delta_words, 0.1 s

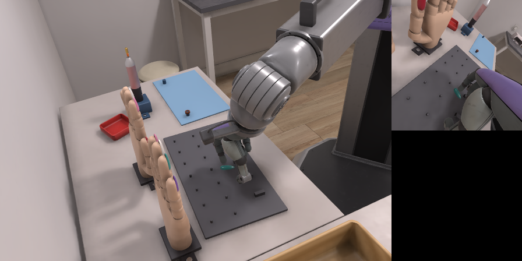R 19 480 482, 5 99 -16, -38 17 91, 35, tips 15 10 114, 15 85 115, 7 36 86, -8 31 78, -18 32 70. Base. Camera 1312, -7 61 79, 99 11 0

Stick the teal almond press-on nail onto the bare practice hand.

R right 2 up 2 away 7 cw 5 tipleft 3 close 13t502510490i502490490m500500500r500500499l500500501 B500500500
